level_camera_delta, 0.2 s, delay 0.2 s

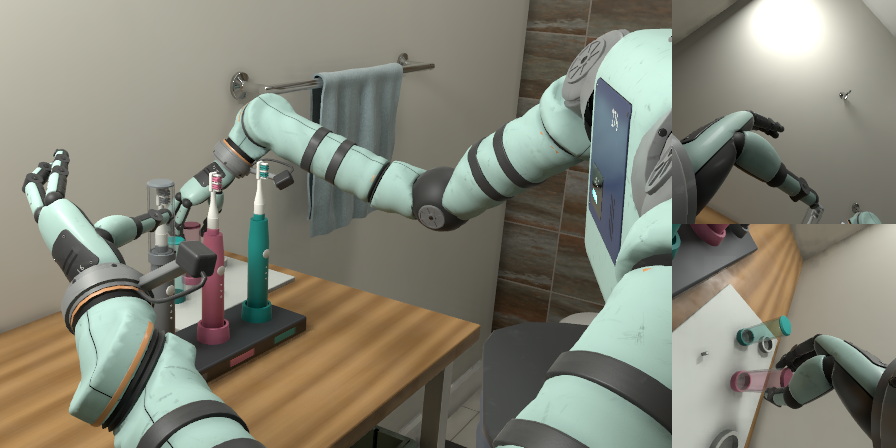R -200 392 1165, -21 94 27, -79 0 -62, 26, tips 13 19 105, 18 59 106, 3 58 106. L -184 190 666, 13 -17 98, 90 44 -4, 81, tips 13 10 103, 18 -89 104, 3 -89 105. Camera 482, 1 30 95, 100 -5 0

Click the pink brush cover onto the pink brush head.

R500492501500500500483t501511498i500493499m500498499 L500500500
